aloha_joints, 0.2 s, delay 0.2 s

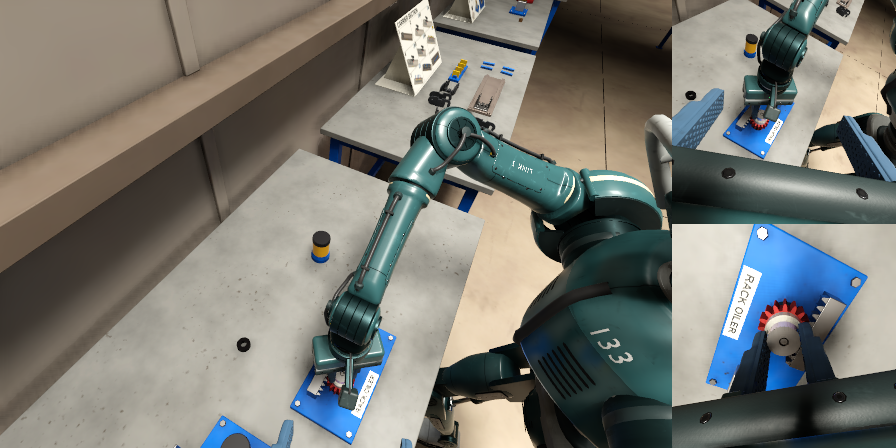R joints 114 -4 -124 88 120 -57 143, 412 64 74, -1 2 -100, 92 40 0, 29. L joints 46 60 -11 106 -51 89 -35, 397 224 326, 3 -90 -44, -99 -8 9, 110. Torso joints 394. Base. Camera 419 304 736, 10 -67 -74, -97 -23 7
[0.800, 1.041, -0.190, 1.855, -0.897, 1.547, -0.610, 1.00, 1.982, -0.075, -2.167, 1.541, 2.093, -0.999, 2.495, 0.26, 0.394, 0.000, 0.000, 0.000]

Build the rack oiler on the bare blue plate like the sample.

[0.800, 1.041, -0.190, 1.855, -0.898, 1.547, -0.610, 1.00, 1.981, -0.075, -2.164, 1.538, 2.093, -1.003, 2.486, 0.35, 0.394, 0.000, 0.000, 0.000]
